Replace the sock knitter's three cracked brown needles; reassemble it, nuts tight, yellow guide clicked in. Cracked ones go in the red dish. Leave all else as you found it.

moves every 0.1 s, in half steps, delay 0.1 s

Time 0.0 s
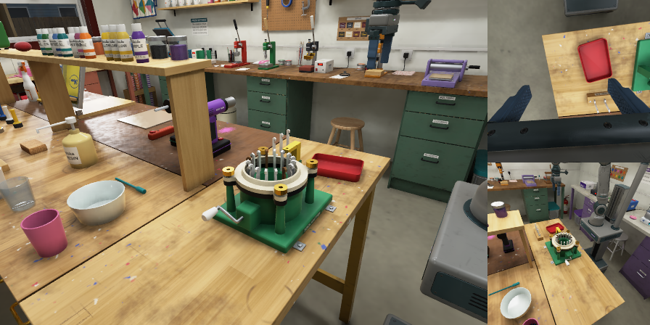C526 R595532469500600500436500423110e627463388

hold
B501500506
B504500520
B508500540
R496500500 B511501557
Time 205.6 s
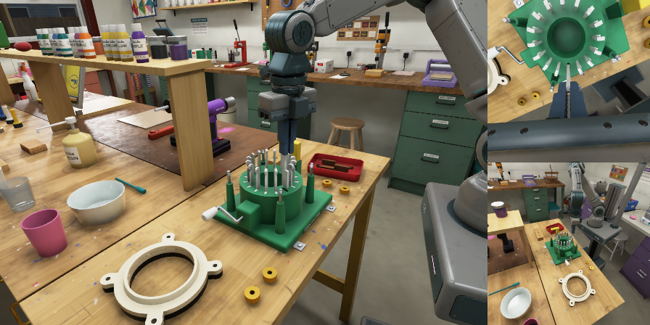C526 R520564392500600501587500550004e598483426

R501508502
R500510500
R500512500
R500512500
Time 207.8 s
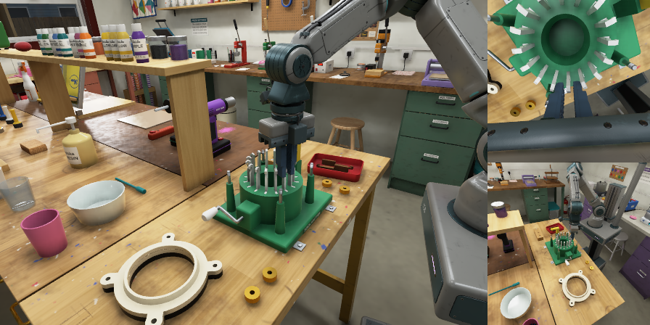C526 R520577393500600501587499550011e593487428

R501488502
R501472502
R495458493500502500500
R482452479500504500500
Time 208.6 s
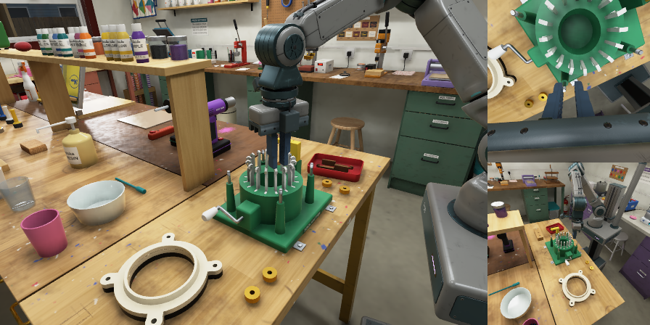C526 R515568387500600501588500547016e588486424

R418536412500516500504e397540449
R418536412500516500500e401544443
R418536412501516502504e406548439
R416536412501514502500
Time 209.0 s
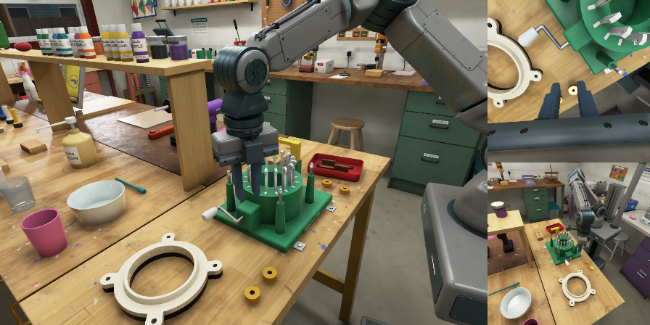C526 R496576368501600501593499536023e567494414

R416536412499514503504
R417538414499516503500
R417536414501516502503
R418536412500516500500
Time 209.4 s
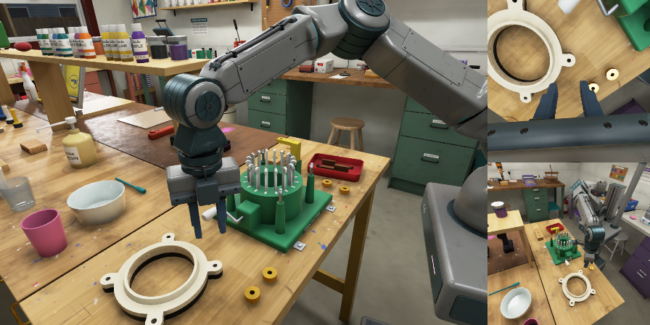C526 R479583350500600501597500526031e550505399

R419538415500514500503e440582402
R423544420499514503500e448586401
R439548441499512503500e462578418
R465548465
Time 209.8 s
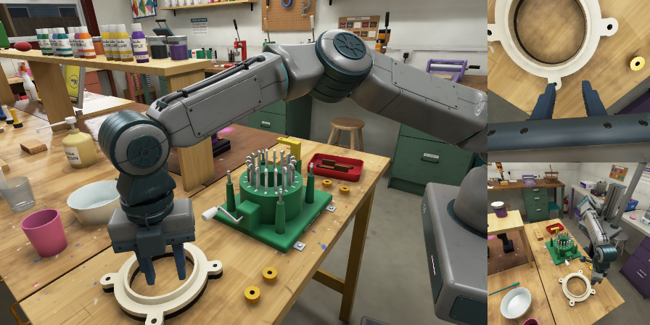C526 R465590335501600501599499517037e537521379

R486536489
R496518500
R499504503
R501500502
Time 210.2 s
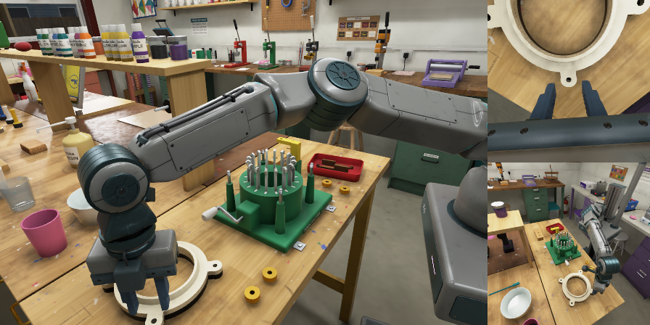C526 R458598328500600500599500513037e534529372

R501498502
R500502500
R500516500
R500532500
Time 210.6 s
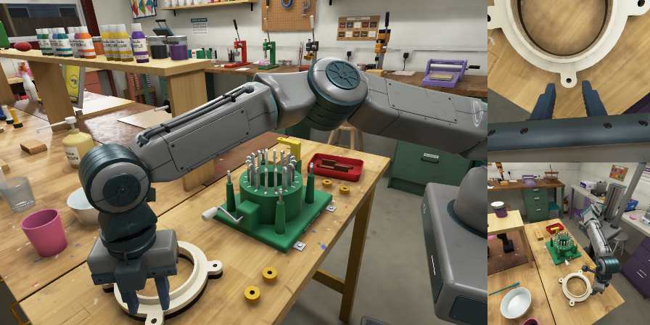C526 R458598328499600500599501513037e534529373

R501542502
R500544500
R500542500
R500536500
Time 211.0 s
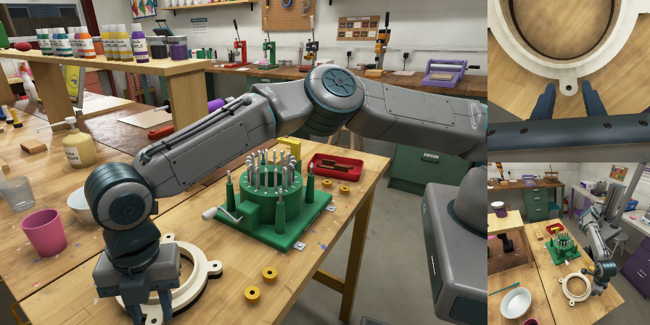C526 R458606328499600500599500513037e533532373

R501520502
hold
R500500500
R500500500500500500463
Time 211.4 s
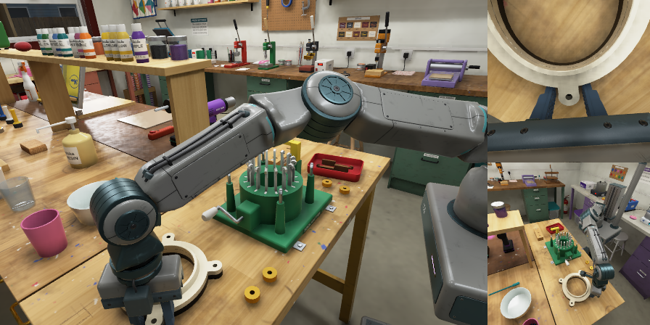C526 R458611328500600500599500513037e532534373

hold
hold
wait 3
R500480500
R500456500
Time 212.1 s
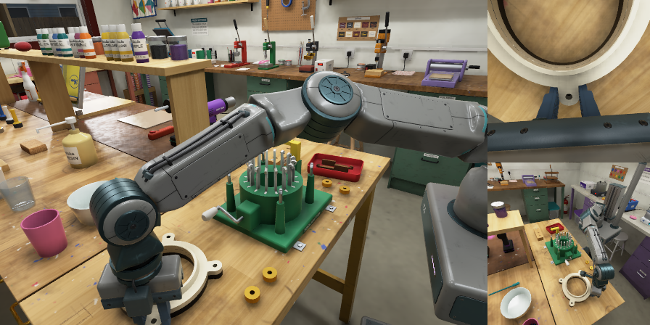C526 R458611328499600500599500513026e532534373

R501416502
R507386506e513448501
R518372516504500500500e522436516
R531376532e532424534
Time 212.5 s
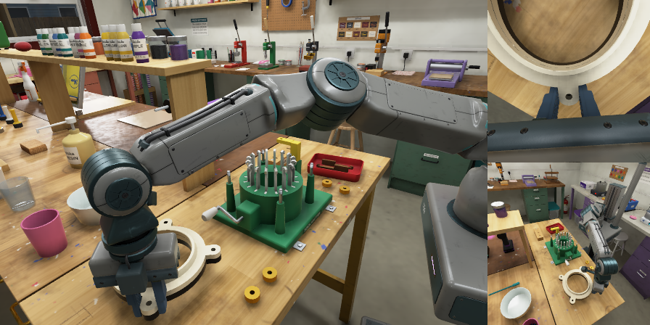C526 R459597328500600499599500513026e534527373

R550394550
R570412565
R584436577
R590452585
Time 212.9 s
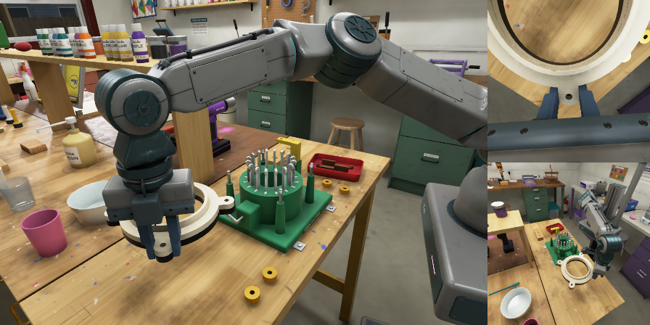C526 R468575337499600500599501512026e543511384

R595462587e582426588
R596464589502500499500
R596466589
R595466587
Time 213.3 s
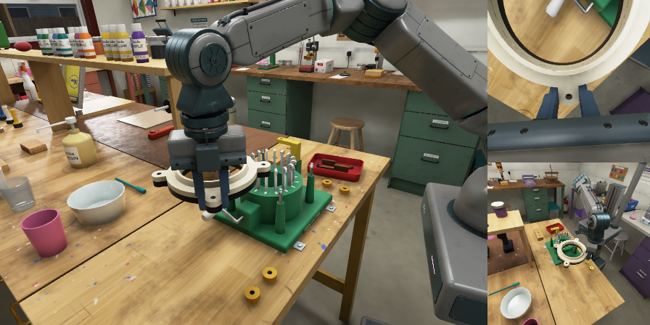C526 R487567354499600500599501512026e559495402

R595466587
R592472586e607450540
R585498579
R570526565
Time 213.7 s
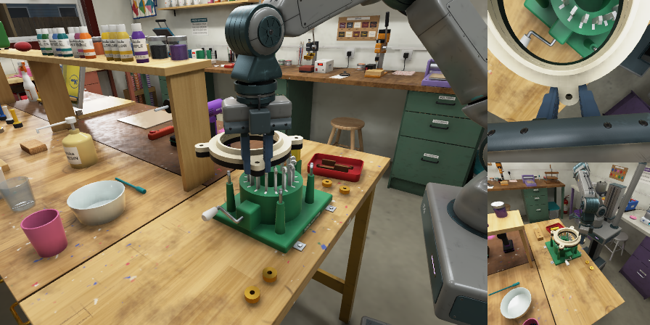C526 R505561371499600500599501512026e581482412

R544544542
R519546518
R504530505
hold
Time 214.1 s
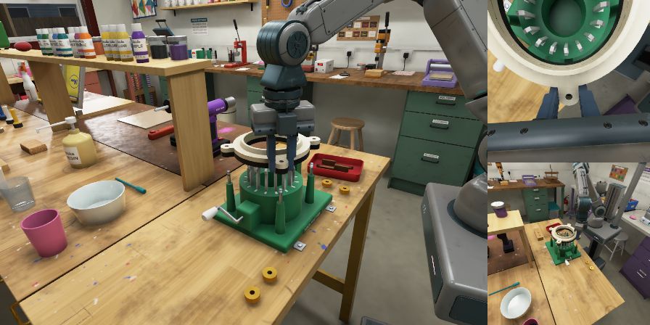C526 R515568381500600500599500512026e590480417

hold
hold
hold
R498514501
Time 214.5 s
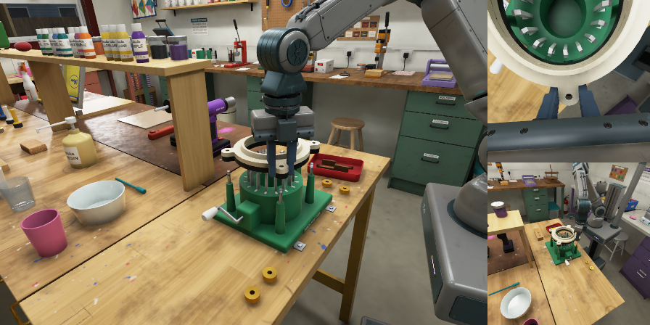C526 R515570381500600500599500512026e590481417

R498530501
R499538503
R501534502
R503526501
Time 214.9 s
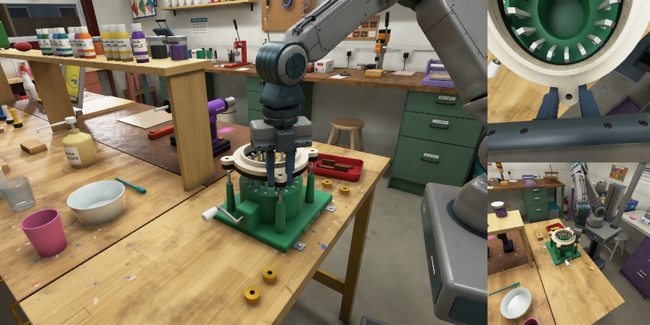C526 R515576381500600500599500512026e587482418

R500518500
R500510500
hold
hold
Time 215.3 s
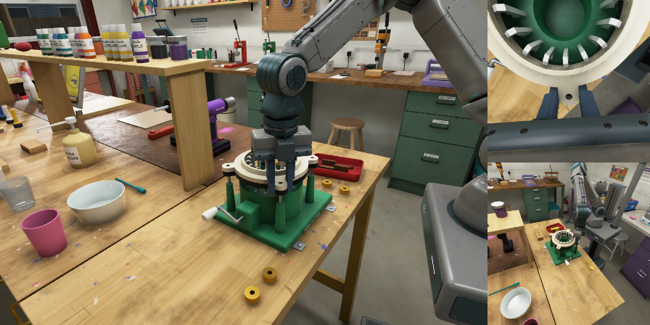C526 R515580381500600500599500512026e586484418

hold
R501510502
R501522502
R500532500
R500528500e484514507
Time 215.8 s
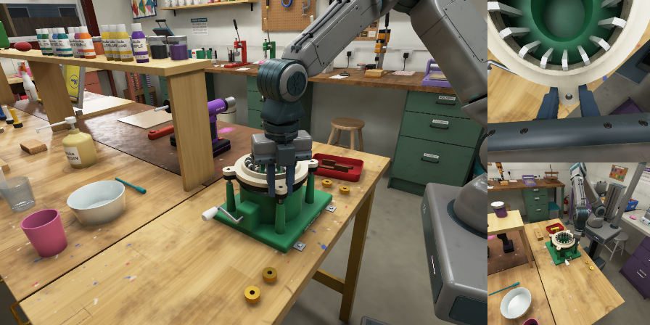C526 R515583381500600500599500512026e585484419

R500518500e490510507
Re496502502
hold
hold
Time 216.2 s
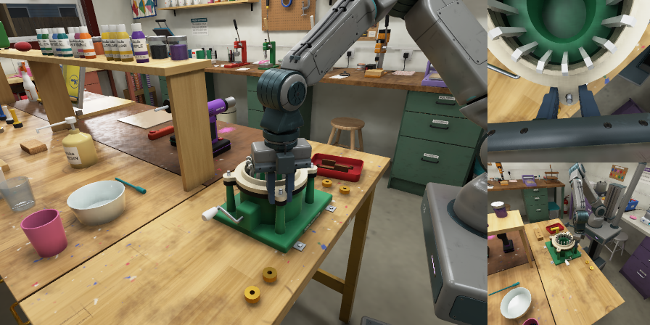C526 R515586381500600501599500512026e582487420

hold
R500500500500500500512
hold
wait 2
R501490502
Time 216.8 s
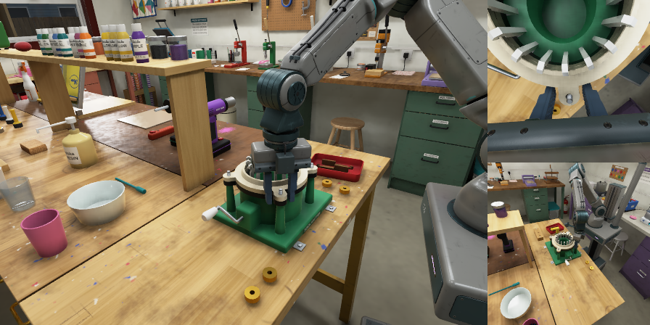C526 R515586381500600500599500512038e582487420

R501470502
R499444498
R498422495500496500500
R492430477500486500500
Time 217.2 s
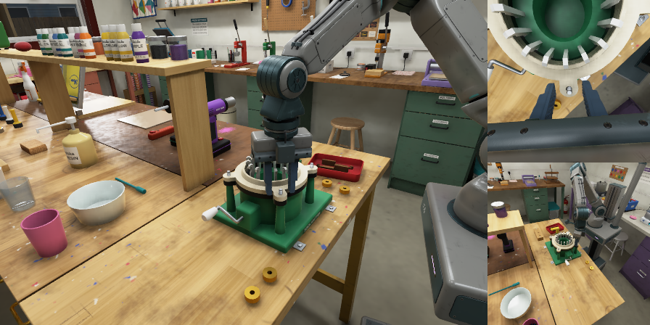C526 R515579381500600501599500512038e585484419

R482464453500468500500
R470510426500452500503
R460550408502440499500
R458572398500432500500e393568481
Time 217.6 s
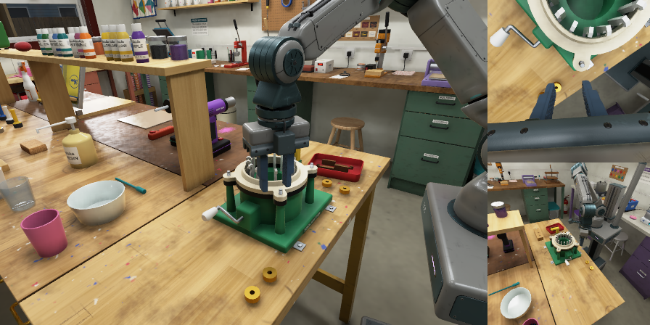C526 R512573372500600501595500531038e582484417

R457580397500430500500e391578476
R459582400498432501500
R462584403500436500500
R471578423500450500500
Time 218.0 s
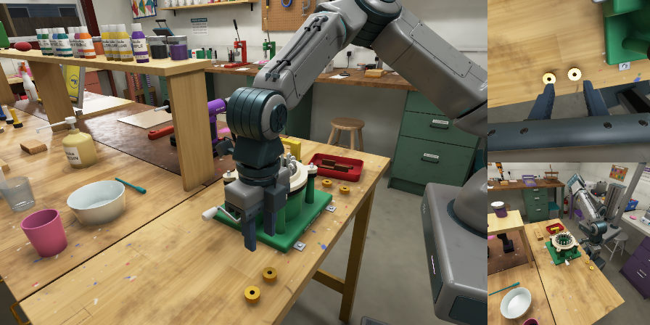C526 R502590350500600501566499575041e560499411

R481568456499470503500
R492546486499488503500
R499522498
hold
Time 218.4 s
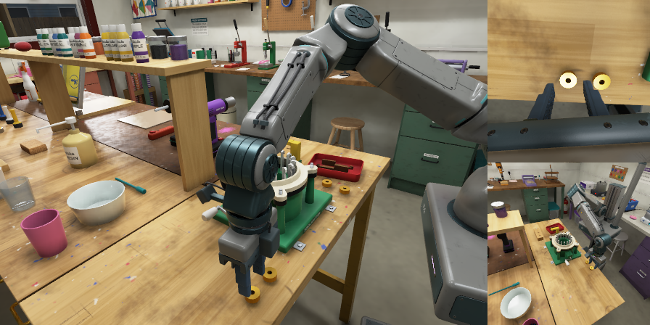C526 R499602341500600501550499587041e549509405

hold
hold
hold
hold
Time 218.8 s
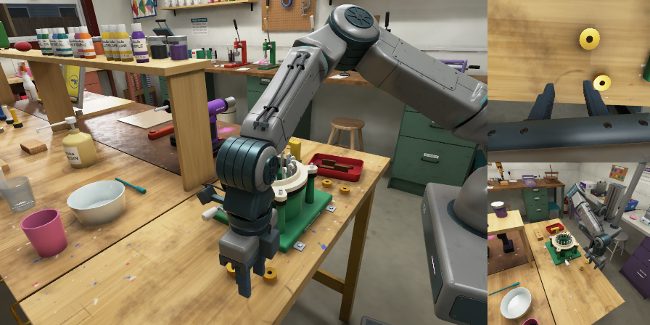C526 R499602341500600501550499587041e549510405

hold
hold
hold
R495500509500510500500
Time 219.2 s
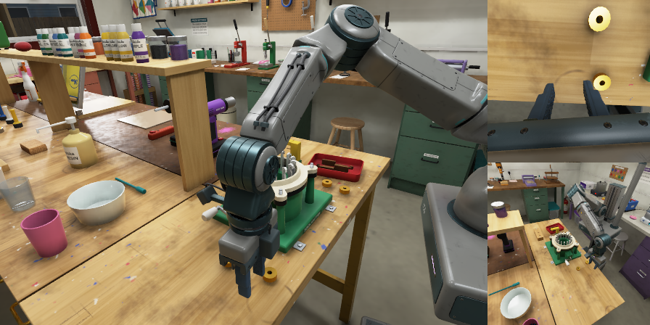C526 R499602342500600501550499586041e549510405

R489500520500526500500
R477500538500550500500e507498512
R467498554500570500500e509496516
R461500565500582500500e510494513
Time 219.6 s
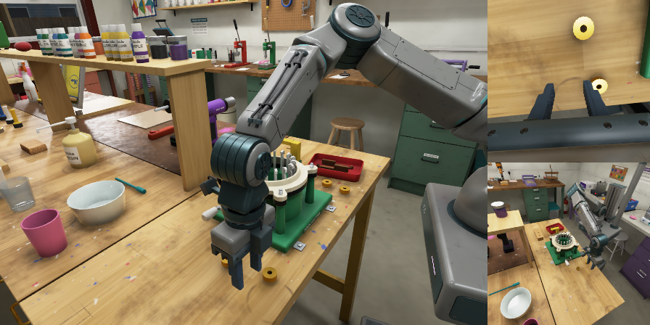C526 R496602345500600501565500576041e550509406

R465500564500580500500e510490509
R473500549500562500500e507494506
R481498532500540500500e503496503
R490500513500518500500e501500502
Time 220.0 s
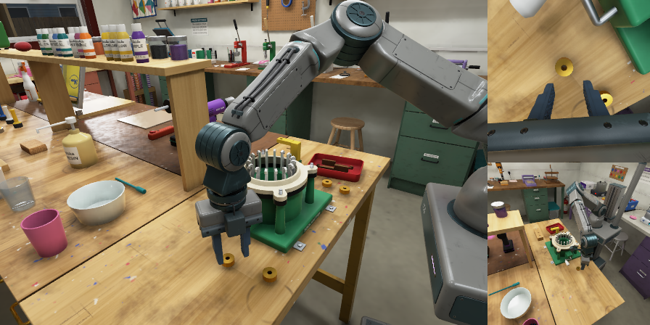C526 R490602357500600501594500534041e552508408

R497500503
hold
hold
R495508509
R490518517
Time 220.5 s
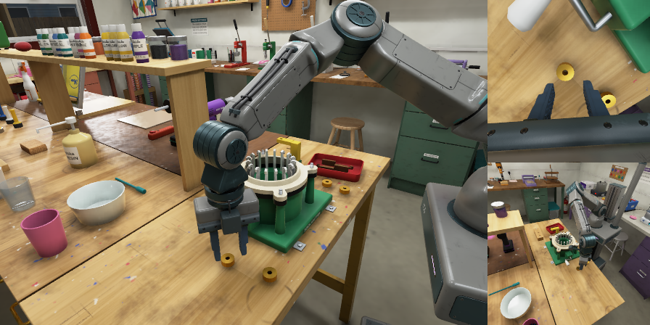C526 R488602359500600501597500526041e552508408

R489528520
R492532512
R496530506
R499526503
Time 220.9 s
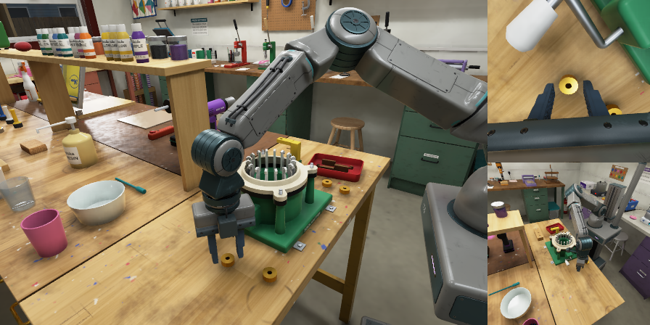C526 R487607362500600501597500526041e550511409

R501516502
hold
R500500500
R500500500500500500460
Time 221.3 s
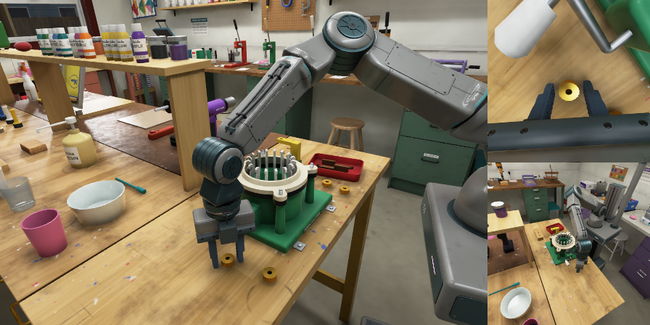C526 R486611362500600501597500526041e549513409

hold
hold
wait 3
R500480500
R501454502
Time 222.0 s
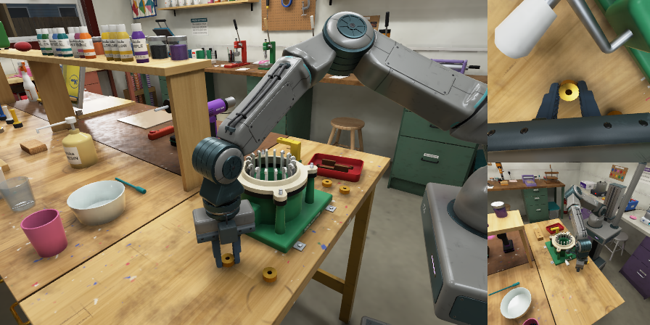C526 R486611362500600501597500526026e549513409

R499418507501492502500
R500394520500478500500e535460515
R501386541500452500500e541468534
R501396567500424500500
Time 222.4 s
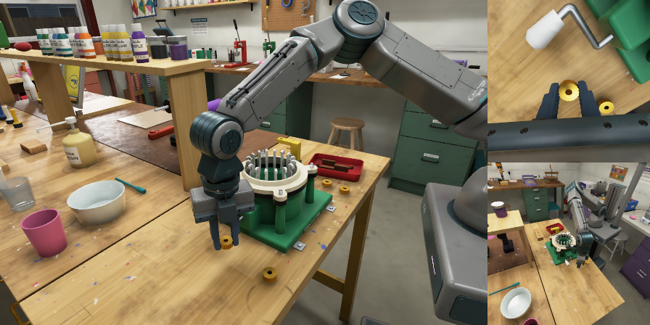C526 R486596364499600501595500532026e554506410

R502418589500400500500
R501438602500386500500
R501452607500378500500e534526568
R500456605500378500500e530532563
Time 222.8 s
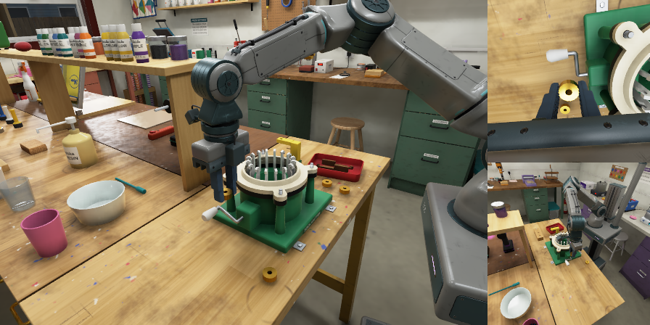C526 R487579380499600501557500582026e563504422

R501466593502390499500e525530552
R501478576502410499500
R500506550500440500500
R500526526500470500500
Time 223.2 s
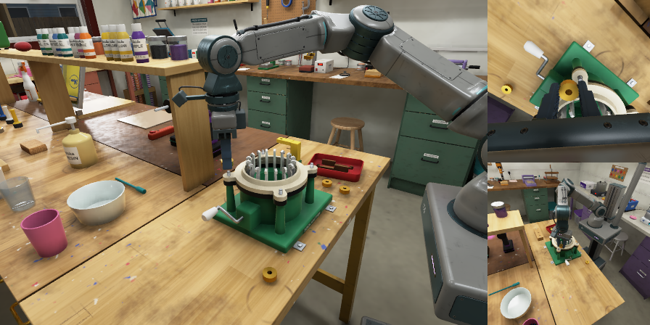C526 R487572399500600501485499599026e569510433

R501526506500488500500
R500510500
hold
hold
